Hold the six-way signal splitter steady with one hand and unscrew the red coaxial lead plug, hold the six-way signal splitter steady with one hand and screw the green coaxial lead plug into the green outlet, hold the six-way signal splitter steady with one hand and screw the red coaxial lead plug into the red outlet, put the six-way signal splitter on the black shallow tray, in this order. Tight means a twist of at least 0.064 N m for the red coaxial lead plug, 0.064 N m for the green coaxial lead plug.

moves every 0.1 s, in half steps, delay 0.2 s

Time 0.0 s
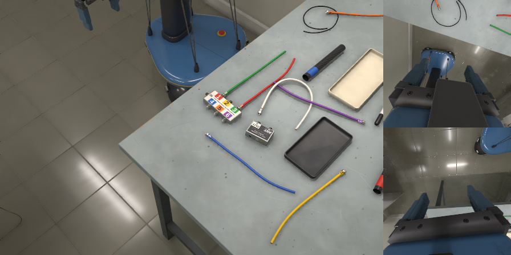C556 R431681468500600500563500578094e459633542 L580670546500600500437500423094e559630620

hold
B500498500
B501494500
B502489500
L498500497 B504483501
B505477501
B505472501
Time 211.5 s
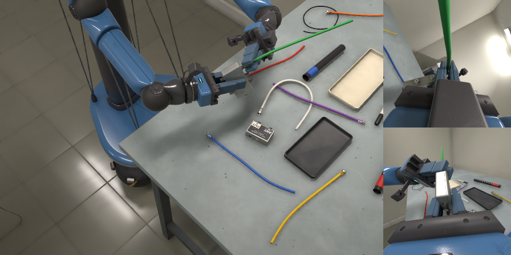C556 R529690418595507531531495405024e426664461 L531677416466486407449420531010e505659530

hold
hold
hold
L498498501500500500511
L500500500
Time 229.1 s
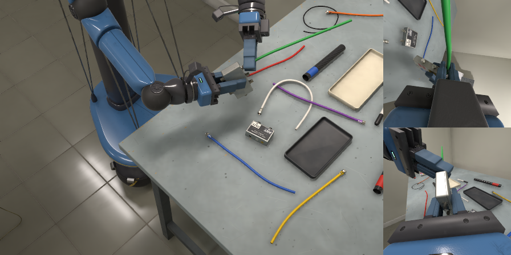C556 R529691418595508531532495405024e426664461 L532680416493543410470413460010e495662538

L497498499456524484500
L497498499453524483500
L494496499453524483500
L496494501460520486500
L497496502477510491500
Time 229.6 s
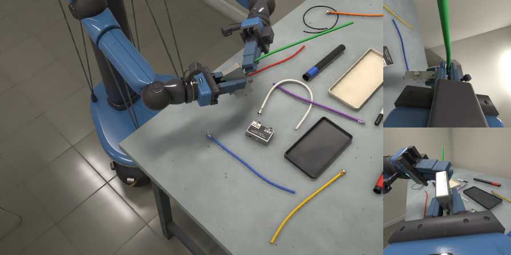C556 R529691418595508531531496405024e426664461 L531678416475501403453413511010e500661536

L498498501
hold
hold
L498500501500500500511
hold
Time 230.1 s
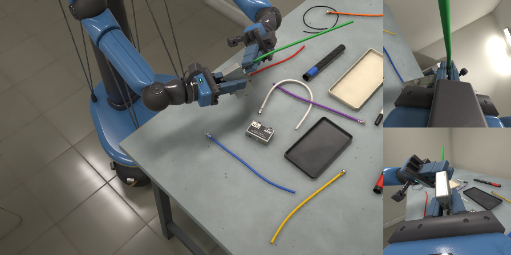C556 R529690418595507531532495405024e426664461 L531677416466485407449420532010e505658530

hold
L500500500
hold
hold
L500500500509496503500
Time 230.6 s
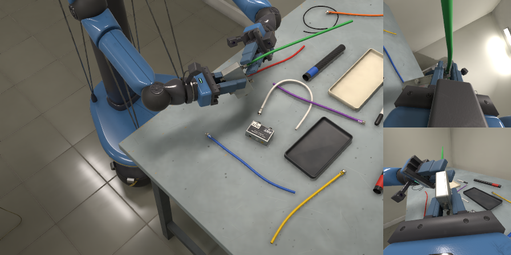C556 R529690418595507531532495405024e426664461 L531677416466485407449420531021e505658530

L500502500528488510500
L500504500543480515500
L500502500547476517500
L501502502547476517500
L503504501546476515500
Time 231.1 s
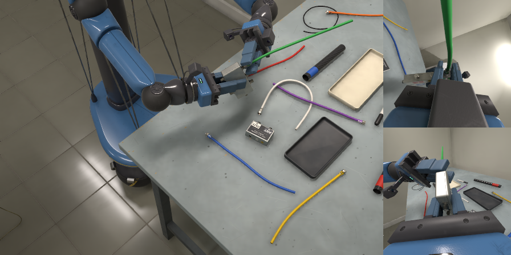C556 R529690418595507531532495405024e426664461 L531678416474502403452413511021e499661536

L503506501547476517500
L503508501550474517500
L504508502554472517500
L503508505558472519500
L503508505571466525500
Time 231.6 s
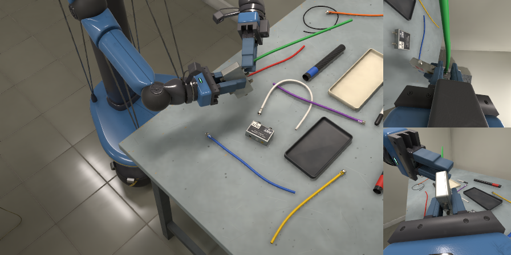C556 R529690418595507531532495405024e426664461 L531679416493543410470413461021e495662538

L503510508584458529500
L502508511585456528500
L500504512582458527500
L498500511573464524500
L495498511559472521500
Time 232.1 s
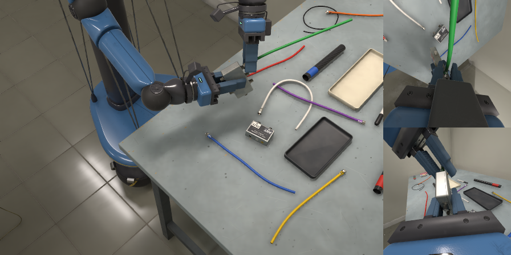C556 R529690418595507531532495405024e426664461 L532682418501591458510458410021e502652513

L497498509538482514500
hold
L499498503
hold
L498500501500500500479
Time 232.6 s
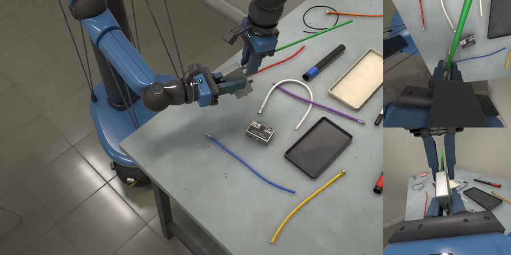C556 R529690418595507531532495405024e426664461 L532682420491600501534504406021e508634493

L500500500
hold
hold
hold
hold
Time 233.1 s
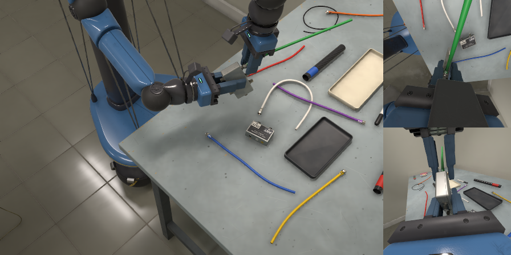C556 R529690418595507531532495405024e426664461 L532682420491600501534504406019e508634493

hold
L500500500484508494500
L500502500463518488500
L501502497442528481500
L502500496426538475500
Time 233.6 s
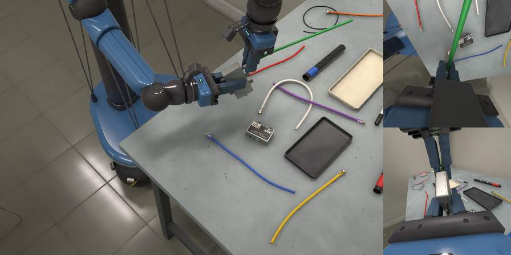C556 R529690418595507531532495405024e426664461 L532682419494600493530495405010e507636495

L501498494418544473500
L499498491414546471500
L499496491421542471500
L498496494436532475500
L498498494445528479500
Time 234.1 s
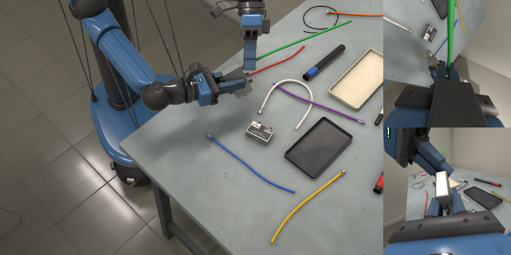C556 R529691419594509532532495405024e426664461 L532681417500568427487428432010e498658527

L498498497449526481500
L497498499450524483500
L497498499453524483500
L497498499456524484500
L496498498456522484500
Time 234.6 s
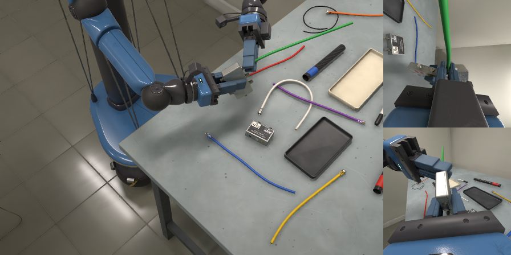C556 R529691418595509531532495405024e426664461 L532679416486523404460410484010e495663539

L494496499453524483500
L496492501456522484500
L497494502475512490500
L498498501
hold
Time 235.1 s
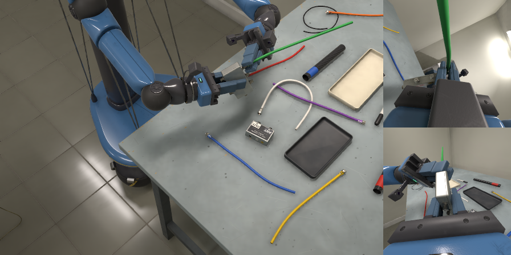C556 R529690418595508531531496405024e426664461 L531677416467487407449419530010e504659531

hold
hold
hold
hold
hold
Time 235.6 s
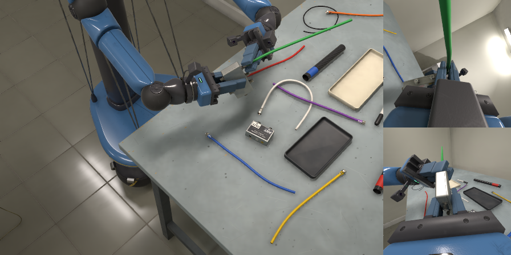C556 R529690418595507531531495405024e426664461 L531677416466486407449420531010e505658530

hold
L498498501500500500511
hold
hold
L500500500
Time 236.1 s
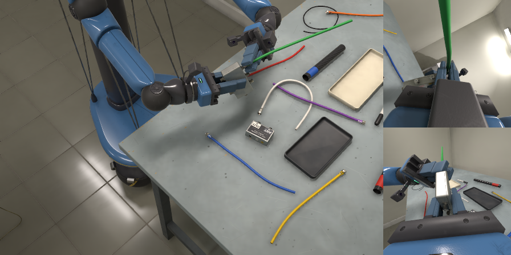C556 R529690418595507531531495405024e426664461 L531677416466486407449420531010e505659530

hold
L500502500516492506500
L499504498538482514500
L500502500546478515500
L501500502546476515500
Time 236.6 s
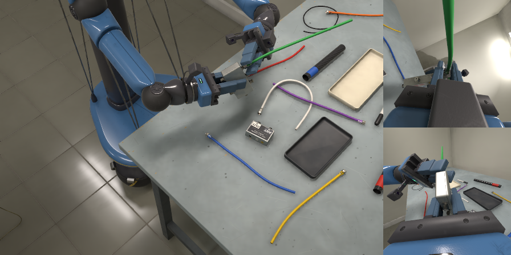C556 R529690418595507531532495405024e426664461 L531678416470494405451415521021e503659532

L503504501547476517500
L503506501547476517500
L503506501550474517500
L503506501553474518500
L504506502553474518500
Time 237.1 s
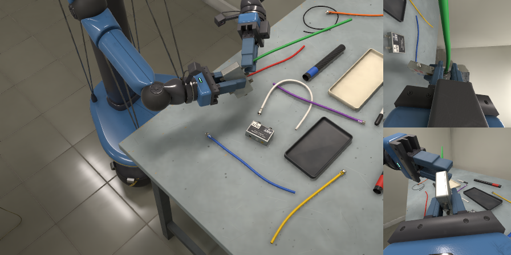C556 R529690418595507531532495405024e426664461 L531679416490535407465411471021e495663539

L503510505562468521500
L503510508580460527500
L504508509586456529500
L502506511585458528500
L498504511580462527500
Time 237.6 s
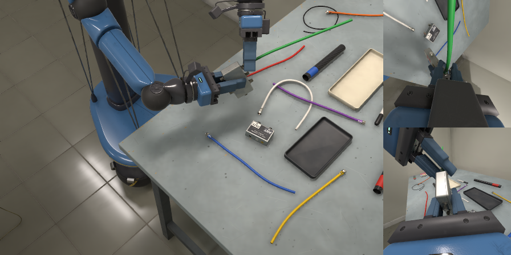C556 R529690419595507531532495405024e426664461 L532681417502583444500444417021e499657524

L496500512566468524500
L496496512549476516500
L498496508524488508500
L498498504507498503500
hold
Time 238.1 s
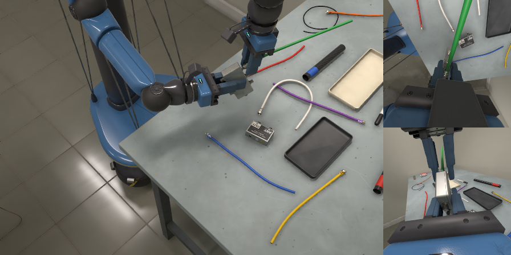C556 R529690418595507531532495405024e426664461 L532682419492600500534503406021e508635495

hold
hold
L500500500500500500479
hold
L500498500
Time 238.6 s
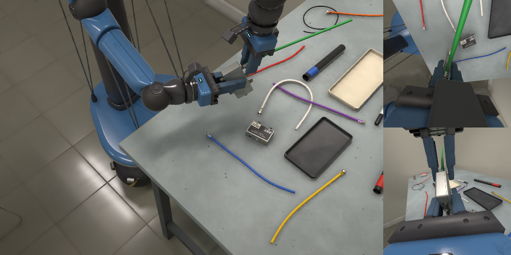C556 R529690418595507531532495405024e426664461 L532682420491600501534504406021e508634493

hold
hold
hold
L500500500493504497500
L500500500475512490500
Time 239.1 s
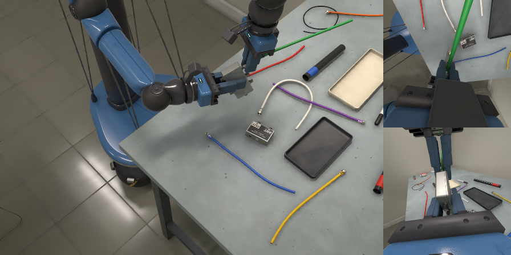C556 R529690418595507531531495405024e426664461 L532682420491600501534504406010e508633493

L500502500453522483500
L501502497432534477500
L501500494423540474500
L500498493416544471500
L499496491414546471500
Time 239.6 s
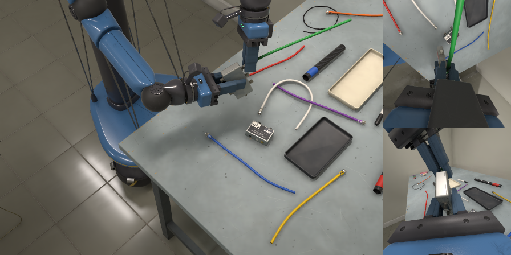C556 R529691418594508532532495405024e426664461 L532682418501592461512461409010e503649509

L500496493426538472500
L499498496442530478500
L497498495449526481500
L498498497450524483500
L499498498453524483500
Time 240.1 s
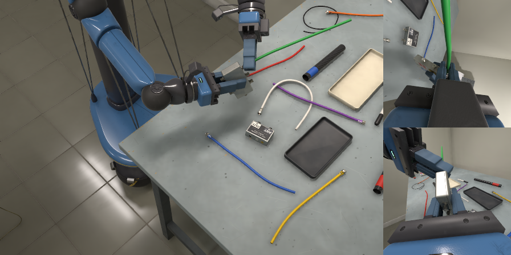C556 R529691419595508531532495405024e426664461 L532680416494545411471414458010e496662536

L499498498455524482500
L497498499455524482500
L497496499453524483500
L494494499453524483500
L496494501465516487500
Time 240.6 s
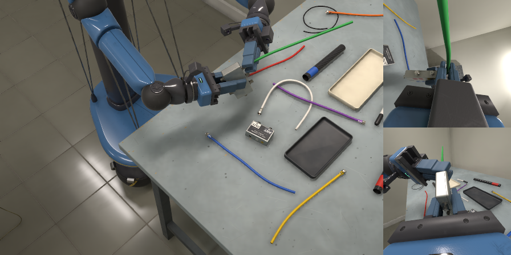C556 R529691418595508531531496405024e426664461 L531678416476503403453412509010e498662537

L498496501484506494500
L498498501
hold
hold
hold
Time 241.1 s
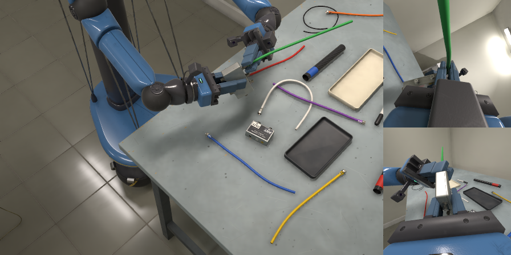C556 R529690418595507531532495405024e426664461 L531677416466485407448420531010e504659530

hold
L500500500500502500511
hold
hold
hold
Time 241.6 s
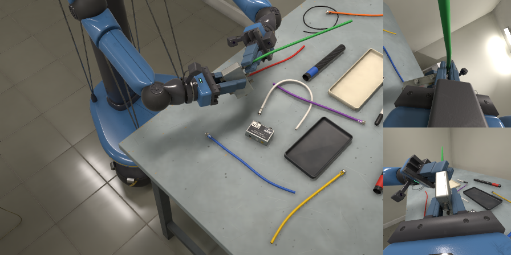C556 R529690418595507531531495405024e426664461 L531677416466485407449420532010e505658530

hold
hold
L500500500507498503500
L501502497524488508500
L499504498540480514500
